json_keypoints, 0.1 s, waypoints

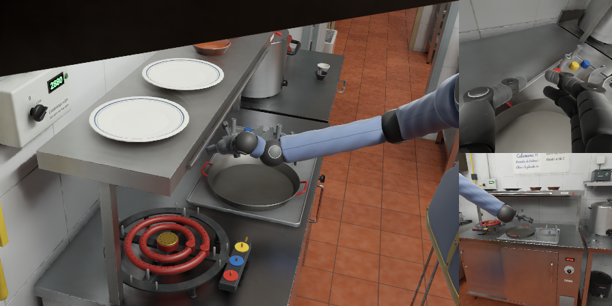R 720 -802 109, 38 -77 -51, -83 -53 19, 28, tips 0 -26 176, 15 25 178, -15 25 178. Base. Camera 579 856 1070, 5 -86 -51, -99 -10 5
{"arm": {"points": [674.3, -709.1, 170.2, 740.0, -788.7, 104.3, 700.0, -814.4, 113.3], "thumb": [0.0, -25.9, 176.3], "index": [15.2, 24.9, 178.2], "middle": [-15.2, 25.1, 178.2]}, "base": [0.0, 0.0, 0.000]}

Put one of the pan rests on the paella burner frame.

{"arm": {"points": [666.3, -762.9, 155.9, 730.9, -851.0, 100.7, 688.8, -873.3, 108.0], "thumb": [0.0, -26.2, 176.4], "index": [15.2, 24.7, 178.3], "middle": [-15.2, 25.2, 178.4]}, "base": [0.7, 0.1, -0.001]}
